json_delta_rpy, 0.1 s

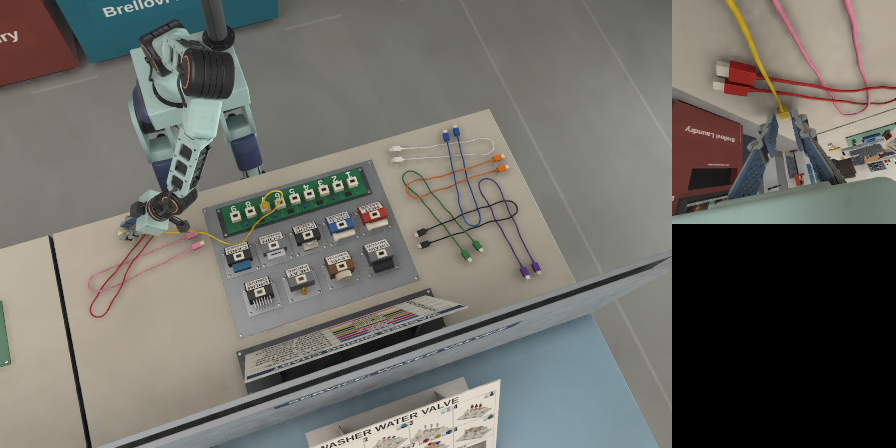R 324 -253 31, -20 -61 -77, 95 -32 0, 24. Base. Camera 1037 26 1550, -33 15 -93, 34 94 3

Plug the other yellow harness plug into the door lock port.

{"arm": {"position": {"x": 0.0, "y": 0.2, "z": -1.7}}}
